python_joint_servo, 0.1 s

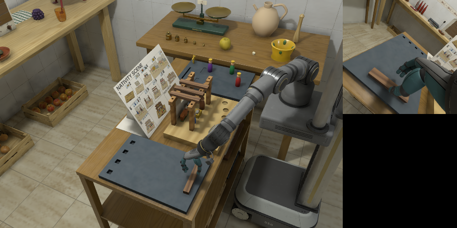R joints -70 66 -1 46 -31 51 86, 341 567 84, -11 16 -98, 99 6 -10, 38, tips 13 14 105, 18 65 106, 4 65 105. Torso joints 525. Base. Camera 38 1238 1052, 37 -65 -67, -89 -46 -5
arm.servo_j([-1.214, 1.150, -0.023, 0.806, -0.536, 0.886, 1.496])
arm.gripper.move(0.038)
arm.move_thumb(0.013, 0.014, 0.105)
arm.move_index(0.018, 0.065, 0.106)
arm.move_middle(0.004, 0.065, 0.105)
torso.move(0.525)
base.move(0.000, 0.000, 0.000)

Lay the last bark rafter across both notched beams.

arm.servo_j([-1.218, 1.194, -0.034, 0.801, -0.541, 0.845, 1.523])
arm.gripper.move(0.039)
arm.move_thumb(0.013, 0.013, 0.105)
